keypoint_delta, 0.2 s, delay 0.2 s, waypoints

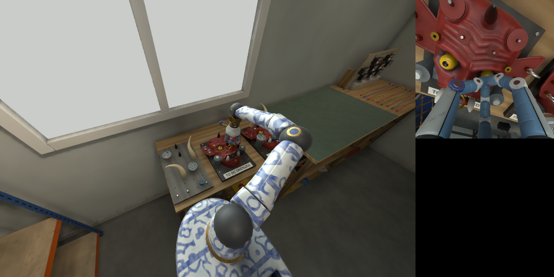R 150 667 607, -1 100 1, 93 1 36, 0, tips 0 -2 142, 8 6 142, -9 6 142. Base. Camera 1612, 0 72 69, 100 0 0

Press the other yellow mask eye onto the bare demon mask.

R504495501502500498502500498t500510495i491494494m510493494 B500500499
